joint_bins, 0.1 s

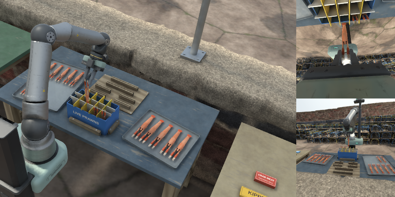R joints -30 31 -40 97 12 96 -14, 426 5 317, -61 0 -79, -1 -100 0, 25. Torso joints 582. Base. Camera -639 -761 1401, 69 27 -67, 45 -88 11

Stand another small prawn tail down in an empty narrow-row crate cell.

128 128 128 129 128 127 128 46 128 128 128 128
